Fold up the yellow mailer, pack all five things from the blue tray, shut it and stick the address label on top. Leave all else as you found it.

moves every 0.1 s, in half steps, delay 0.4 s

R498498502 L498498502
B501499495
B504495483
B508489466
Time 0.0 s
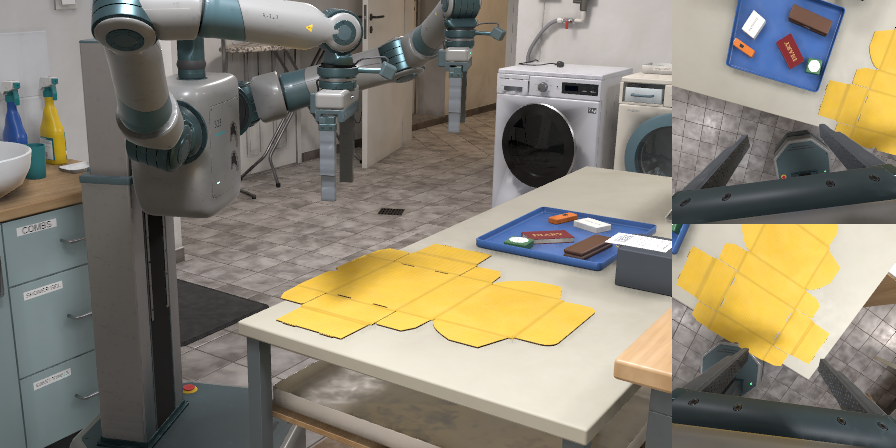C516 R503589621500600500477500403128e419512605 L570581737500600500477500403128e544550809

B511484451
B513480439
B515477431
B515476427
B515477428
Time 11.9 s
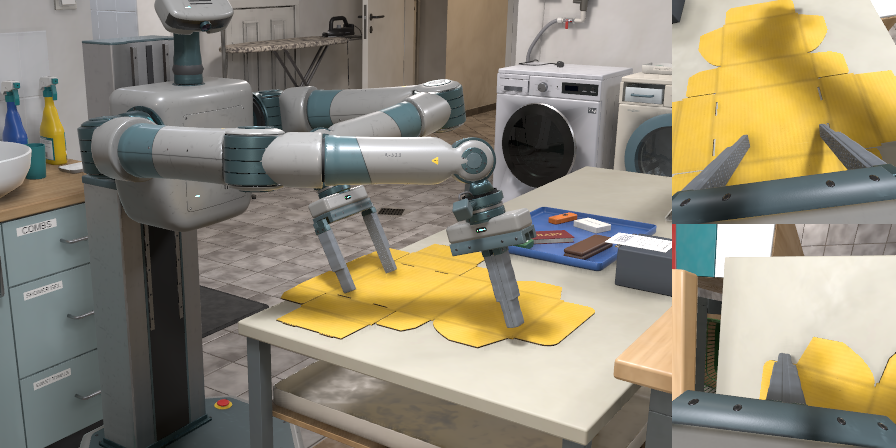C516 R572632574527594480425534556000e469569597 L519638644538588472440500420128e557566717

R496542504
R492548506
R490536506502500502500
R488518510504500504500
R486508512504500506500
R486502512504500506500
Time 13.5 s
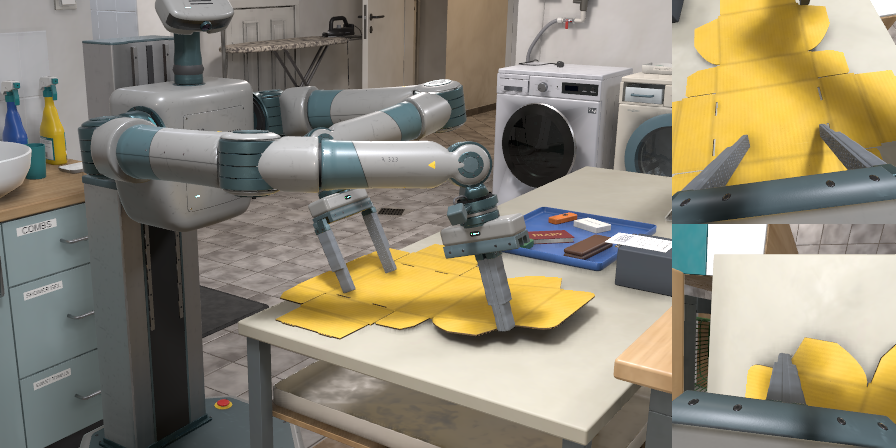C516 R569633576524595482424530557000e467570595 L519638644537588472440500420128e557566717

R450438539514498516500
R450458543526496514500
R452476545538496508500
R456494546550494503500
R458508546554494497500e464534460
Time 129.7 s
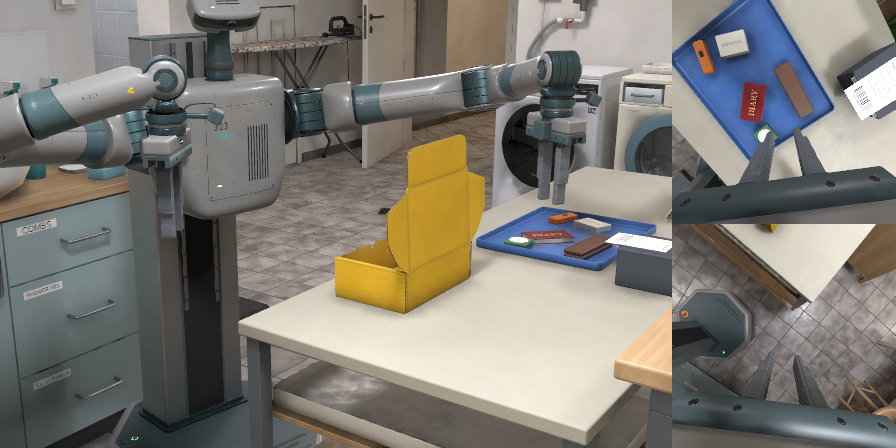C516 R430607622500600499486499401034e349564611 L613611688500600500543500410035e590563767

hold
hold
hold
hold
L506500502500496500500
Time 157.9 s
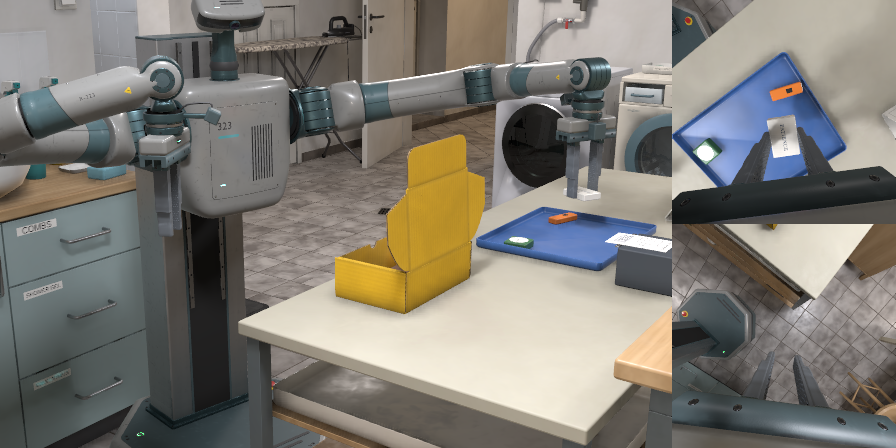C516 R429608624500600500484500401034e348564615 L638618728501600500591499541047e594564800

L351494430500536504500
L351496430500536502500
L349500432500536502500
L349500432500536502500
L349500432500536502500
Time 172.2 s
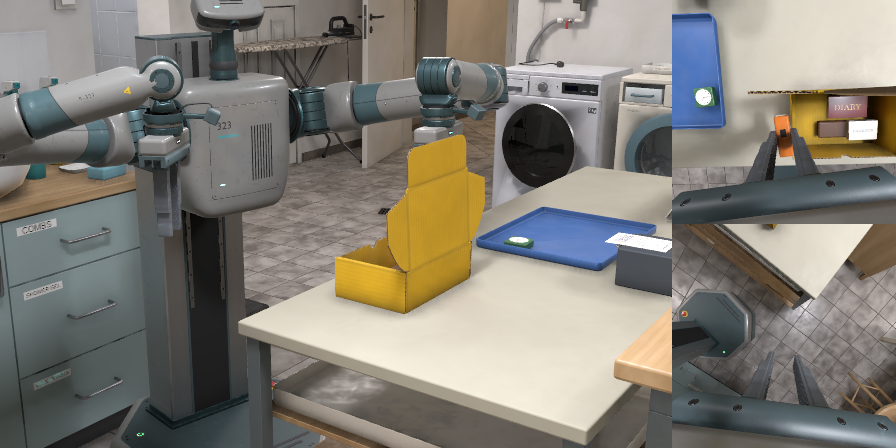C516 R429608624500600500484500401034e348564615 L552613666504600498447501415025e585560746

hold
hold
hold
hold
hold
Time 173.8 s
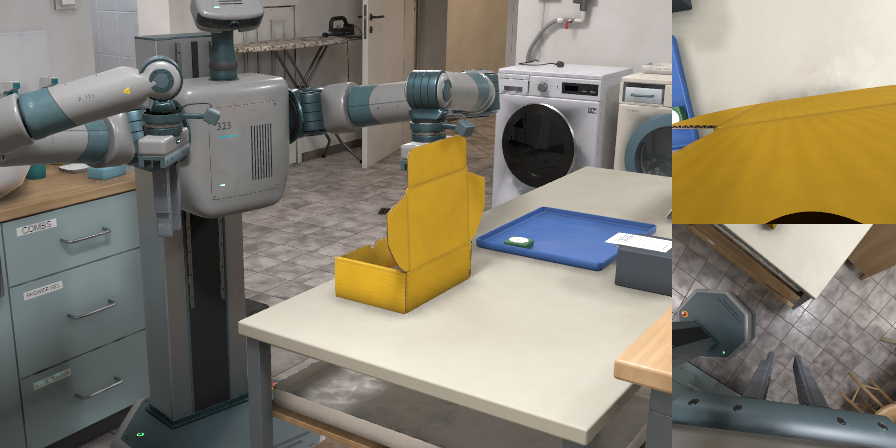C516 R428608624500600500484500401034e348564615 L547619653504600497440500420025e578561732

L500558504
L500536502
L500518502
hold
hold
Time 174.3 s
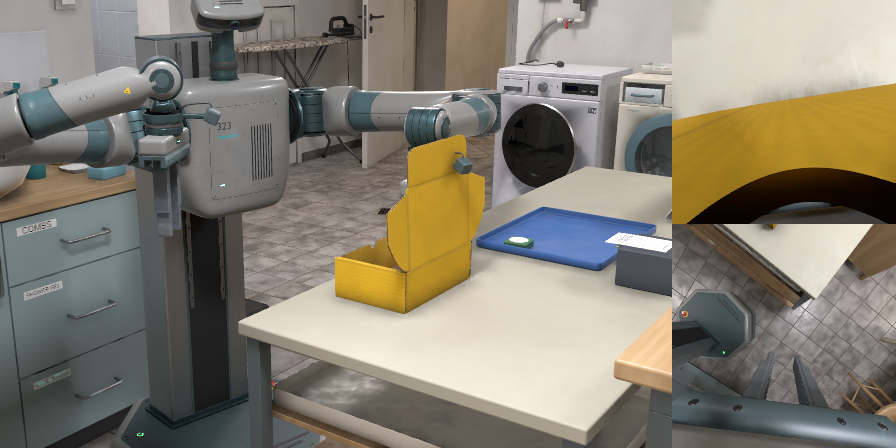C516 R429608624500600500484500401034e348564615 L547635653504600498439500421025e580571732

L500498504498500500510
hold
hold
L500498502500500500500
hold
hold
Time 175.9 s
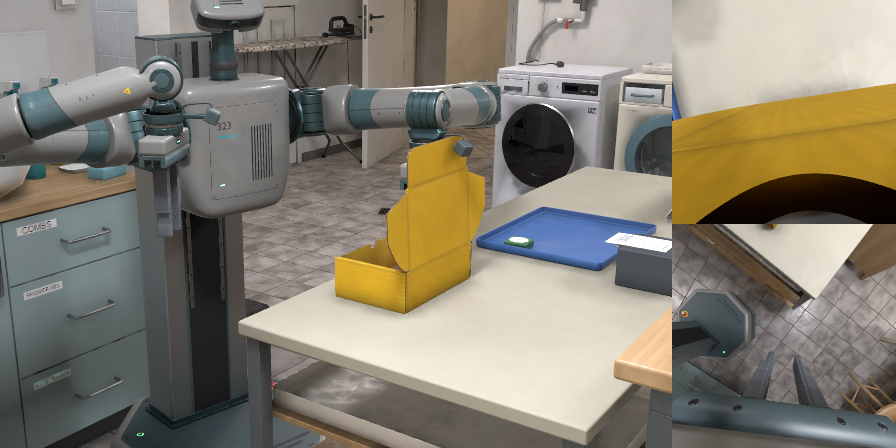C516 R429608624500600500484500401034e348564615 L547623653504600497439500420035e579566732

L585494611500416498500
L601498585500410498500
L611500571502408498500
L617500565502406496500
L619500563502406496500
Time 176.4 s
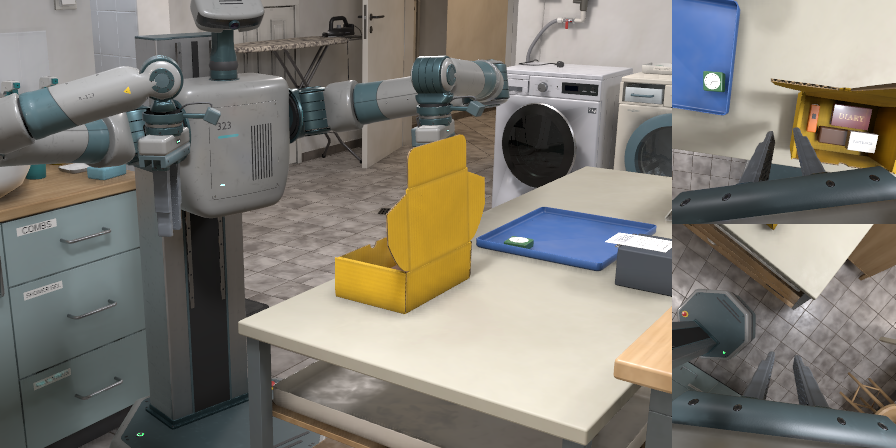C516 R429608624500600500484500401034e348564615 L554612674507600497470499405035e587558751

L619498561502406496500
L617504557502408496500
L611522549504408496500e506506534
L602542537504412496500e506518520
L572540523502436496500e504516508
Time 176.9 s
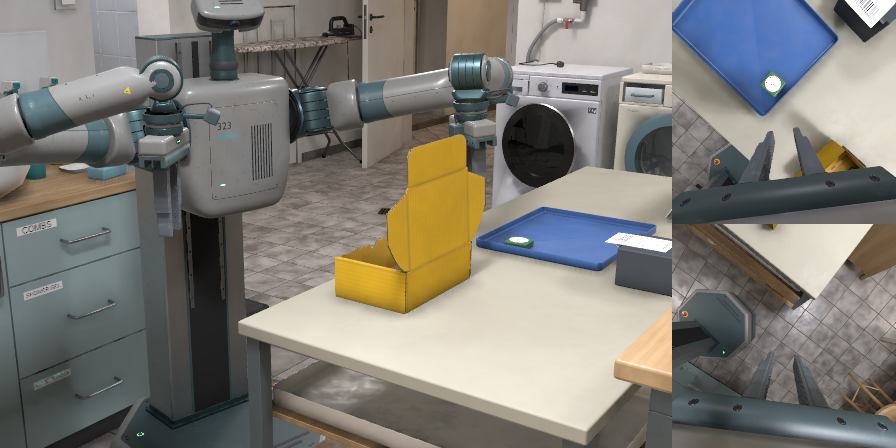C516 R429608624500600500484500401034e348564615 L576612689508600503532500405035e592559768

L540526512
hold
hold
hold
hold
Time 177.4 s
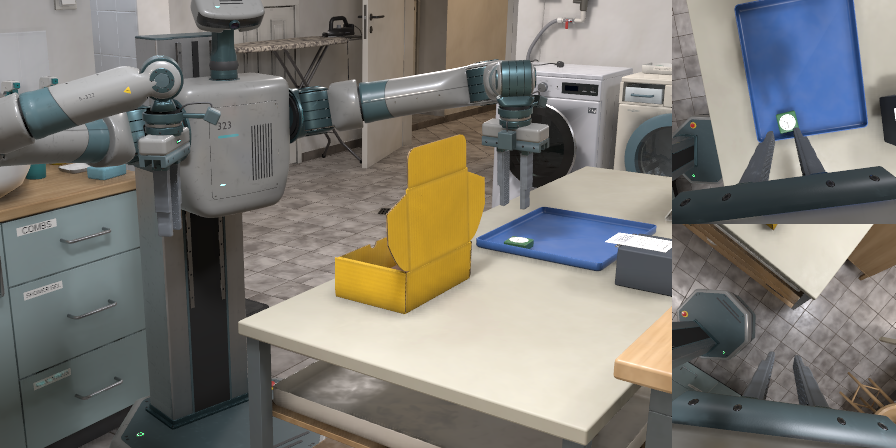C516 R429608624500600500484500401034e348564615 L597617697506599510581501441035e593561775

hold
L498536502500500500537
L498570500
L498598502
L500596500
L500578502
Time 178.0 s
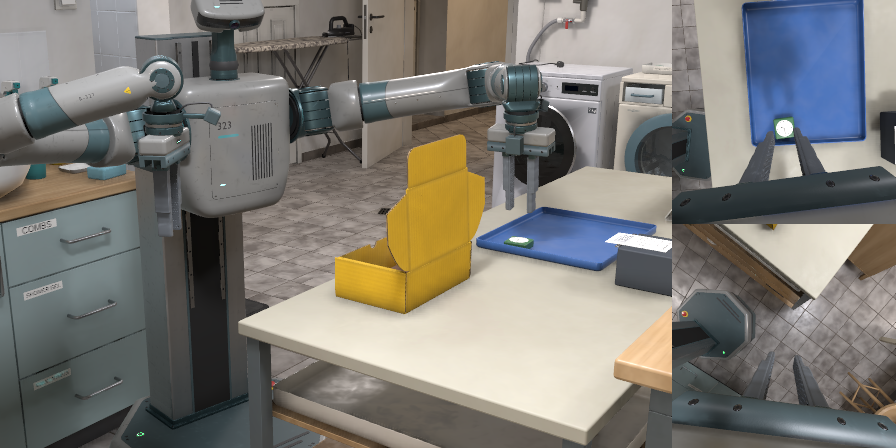C516 R429608624500600500484500401034e348564615 L599618698507599510584500446035e593562776

L500558502
L498534502
hold
hold
hold
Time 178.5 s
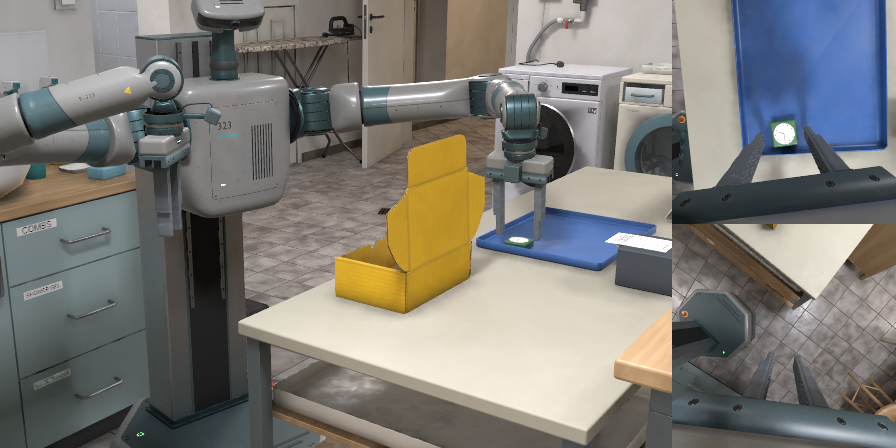C516 R429608624500600500484500401034e348564615 L599634697507599510584500446072e594569776

hold
L500498502500500500460
L500498502500500500460
L500498502500500500462
hold
hold
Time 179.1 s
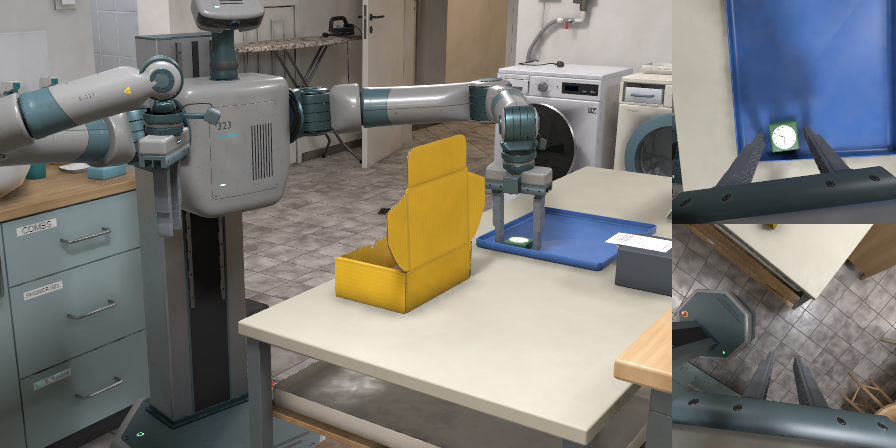C516 R429608624500600500484500401034e348564615 L599638698507599510584500446072e595571776

hold
L500482502
L500452502
L500422502e496462498
L500402502498500502500e494450494
L498392502500508502500
L500384502500524502500
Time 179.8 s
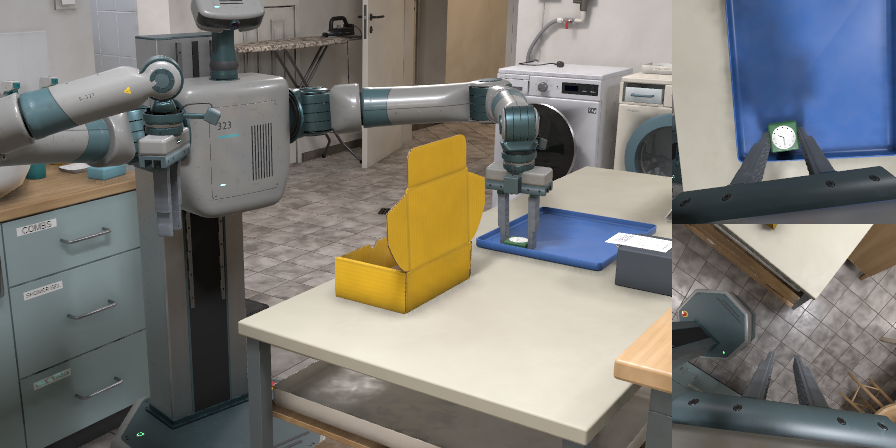C516 R429608624500600500484500401034e348564615 L599638698507599510584500446049e595571776

L498398502500530500500
L498430502500524500500
hold
hold
hold
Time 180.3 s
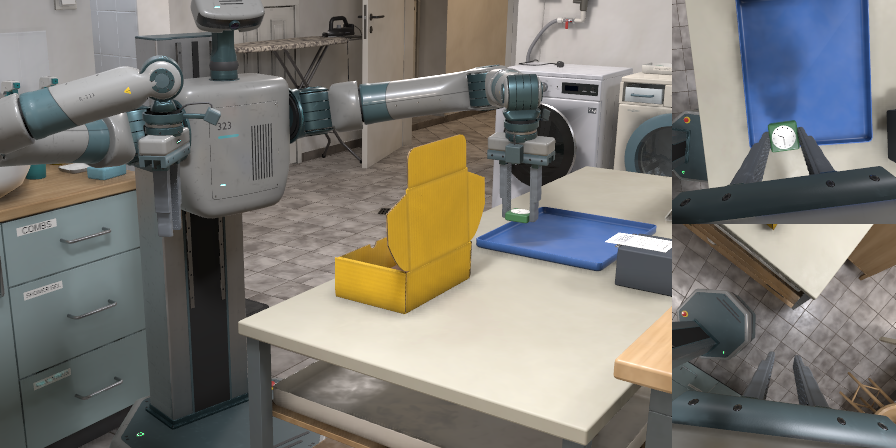C516 R429608624500600500484500401034e348564615 L599621698506599509582500443049e594563776

L500498502
B500499501
B497492507
B493478518
B489462531
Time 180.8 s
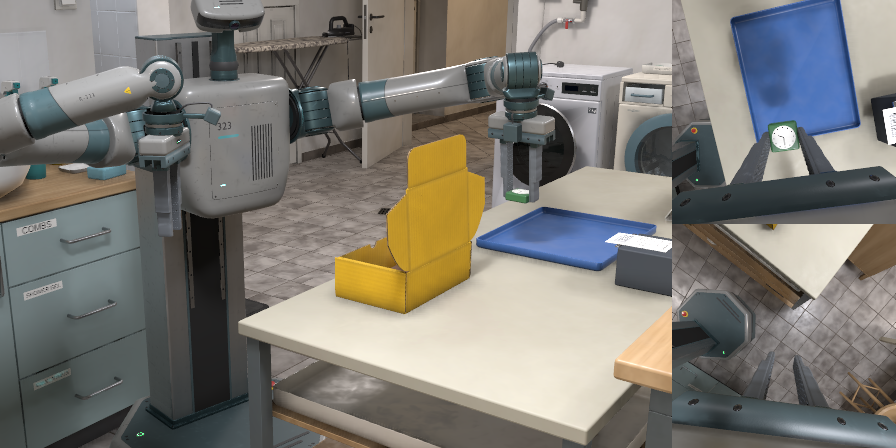C516 R429608624500600500484500401034e348564615 L599612698507599509575500434049e593559776

B486450540
B484444544
B484444544
B486451540
B489463532
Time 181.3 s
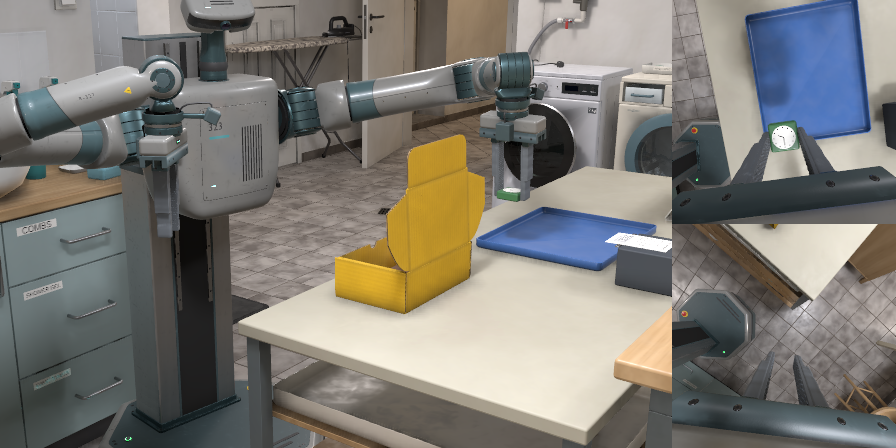C516 R428607620500600499490499401034e347564608 L594612704506599509579501439049e585559780

B493478519
hold
hold
hold
hold
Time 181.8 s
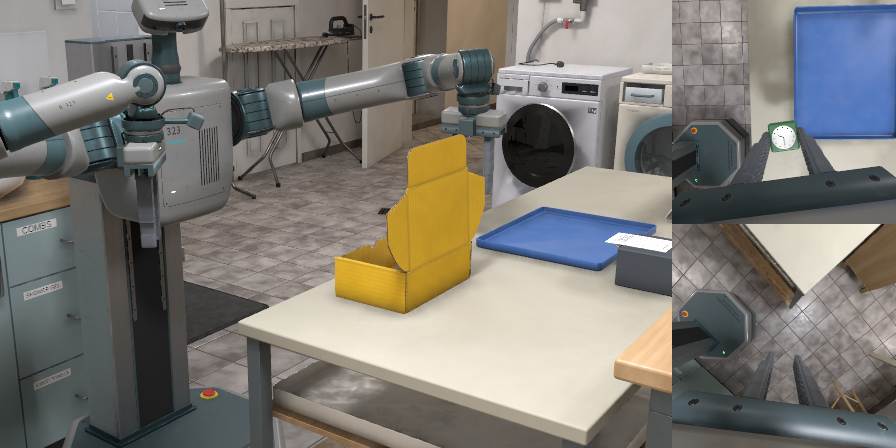C516 R423608609500600500503500400034e346564586 L576612714506599510587500450049e557559790

hold
hold
hold
hold
L472498468500528500500
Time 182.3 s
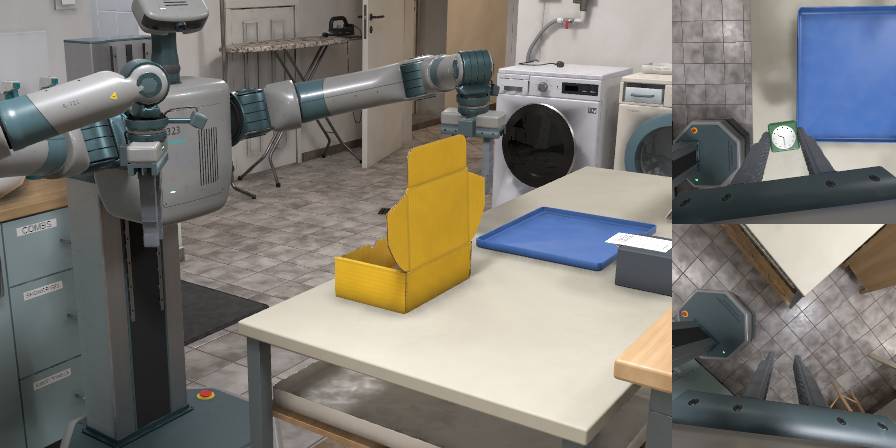C516 R424608609500600500504500400034e347564584 L576612715505599510587500451049e554559791

L445498431500558500500
L419498399500582498500
L411498387500590498500
L409498385500592500500
L411498385500592502500e495496404
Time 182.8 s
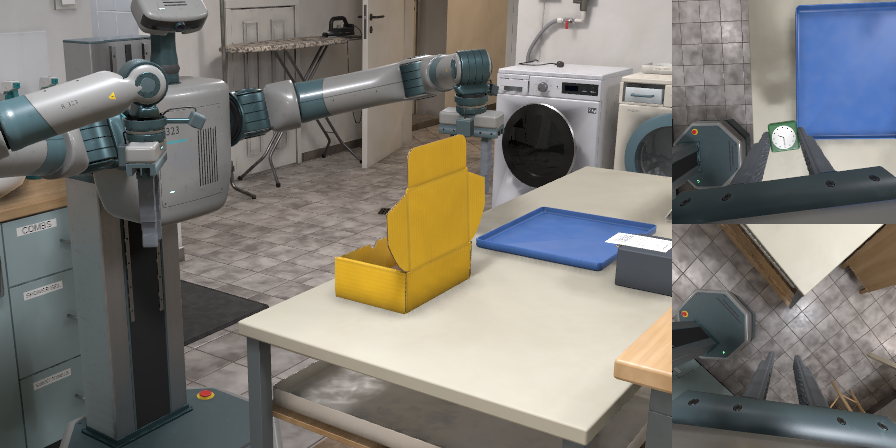C516 R424608609500600500504500400034e346564584 L575612713506599509584500446049e554559790

L413498379500590502500e489492396
L419500371498586500500
L428502359498578500500
L436502351498572500500
L442504345498566500500
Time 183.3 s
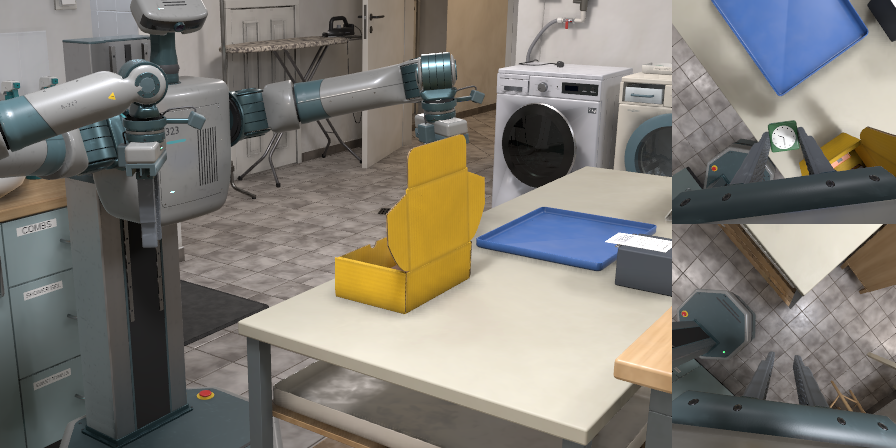C516 R424608609500600500504500400034e346564584 L558612691511599505537501407049e554558774

L444504341498564500500
L446504341498564500500
L448502339498564500500
L448504339498564498500
L450504349498560498500
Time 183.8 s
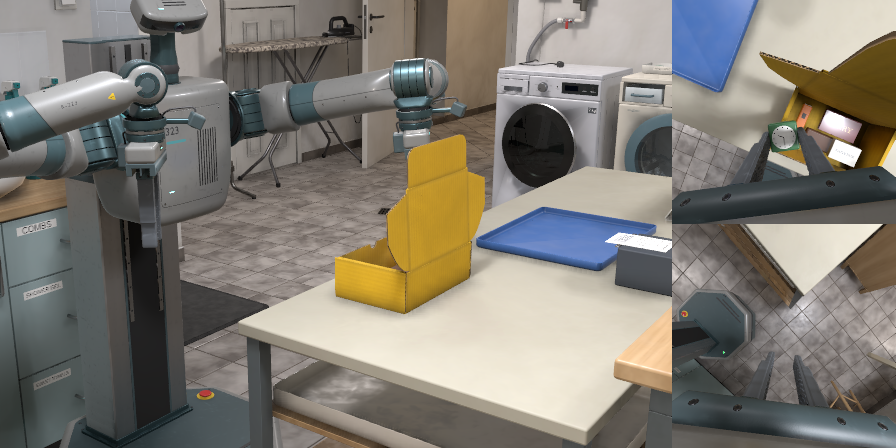C516 R424608608500600500504500400034e346564584 L544613662511599499485501401049e550558749

L463502392498544498500
L481500440
hold
hold
L502496504498500500500
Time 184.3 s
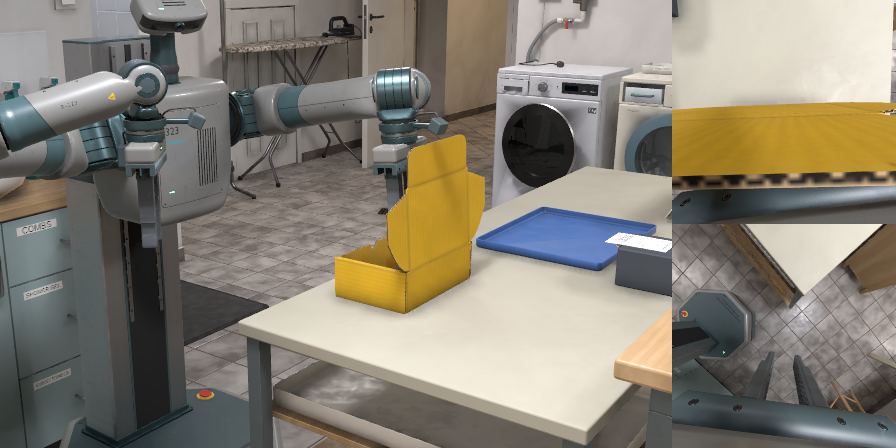C516 R424608608500600500504500400034e346564584 L533614630509599495445501416049e536559720

hold
hold
L500530502
L500562500
L502594500498498500500
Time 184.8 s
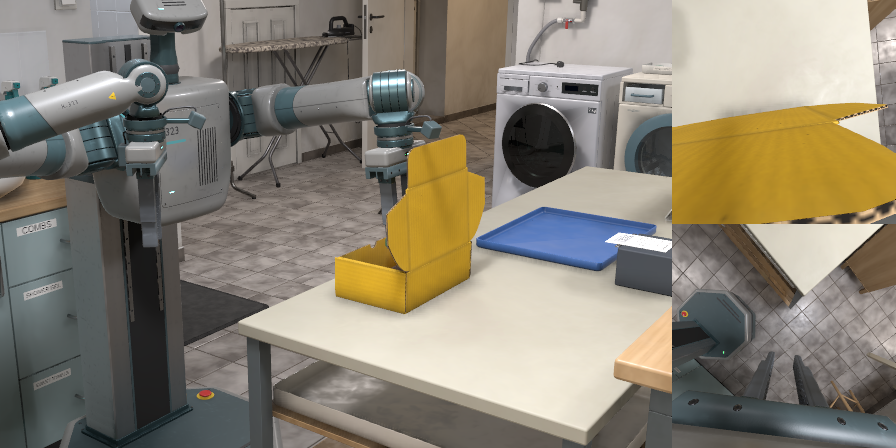C516 R424608609500600500504500400034e347564584 L532614625509599493439500420049e531559714

L502600500
L500584502
L500564502
L498536502
hold
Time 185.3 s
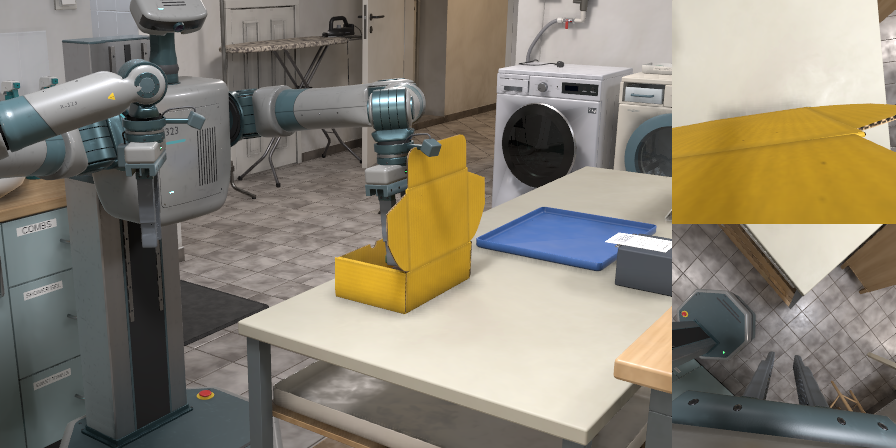C516 R424608609500600500504500400034e346564584 L532624625509599493440500420049e532564714

hold
hold
hold
R500498502500500500520 L500498502500500500510
hold
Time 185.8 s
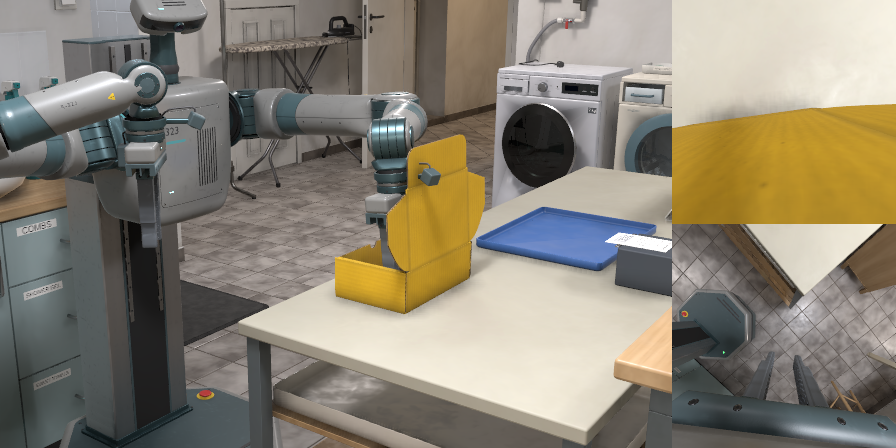C516 R424608609500600500504500400034e346564584 L532634625509599493440500420049e534571715

hold
hold
hold
hold
R526488500500494498500 L500476504
R572474495502482496500 L500434504
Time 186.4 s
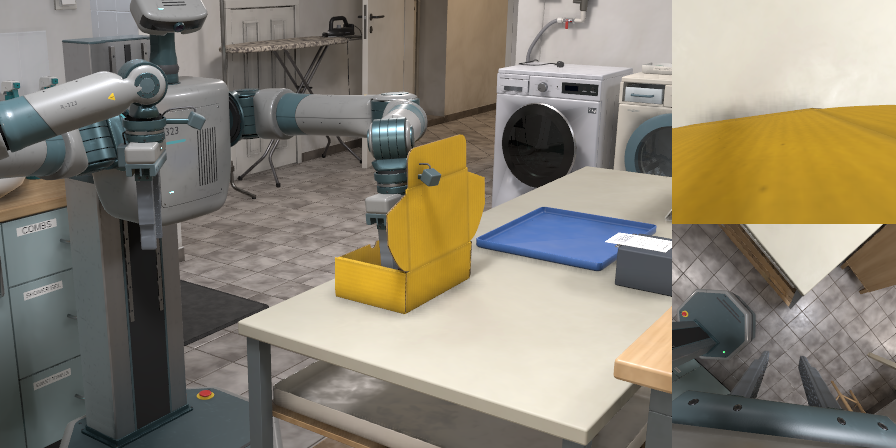C516 R424608608500600500504500400054e346564584 L532634625509599493440500420059e534571715

R618458489502472494500 L502394508500498500500
R646450488504464494500 L506372514500496502500
R654448486504462494500e642466490 L516376536500480504500
R656446486504460492500e640466498 L531386568500454508500
R658446486502462492500e640466506 L545400600498428512500
R658444486502462492500e642468514 L555408621498414516500
R658444488502462492500e640466522 L559414629498408518500
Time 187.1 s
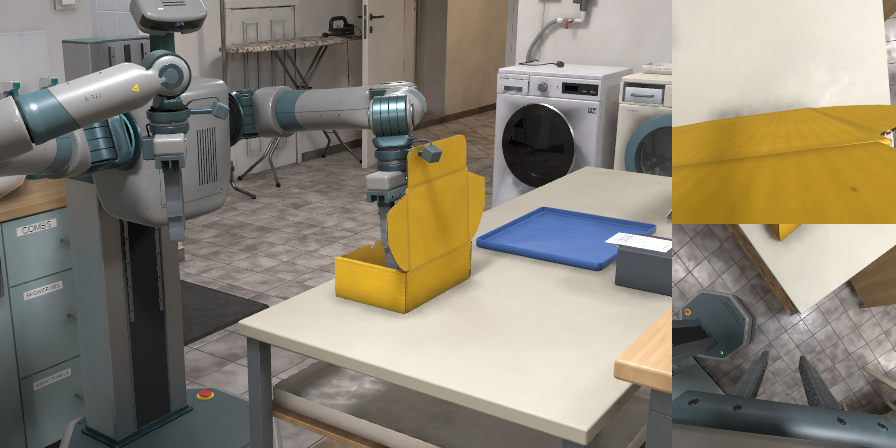C516 R438603607502600502516501401054e360561582 L532622625509599493441500419059e533564715

R658444486504460490500e636450533 L559414631498408518500
R658446486502460490500e636452541 L559416627498408518500
R658446484502462490500e641458550 L561418623498408516500e529450608
R658454490500462490500e647472558 L569430599496408516500e517446592
R662468498496460488500e649482566 L579444563494408514500
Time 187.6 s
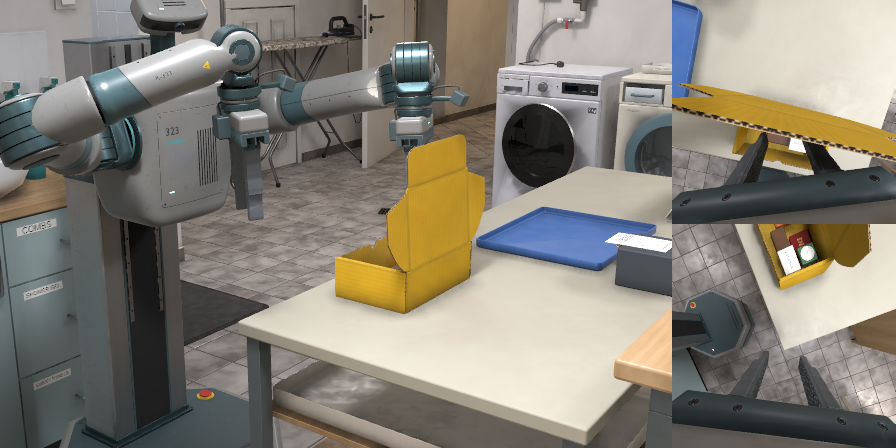C516 R469593603505600506541504409054e388553583 L541602643504600494480495402059e540554730

R664484506492458486500e645490574 L590460521492408514500
R666498514486456482500e641498578 L598474485490408512500
R638506515486464484500e615500569 L586484473490422508500
R588506513490476488500 L556492479
L526494490496476500500
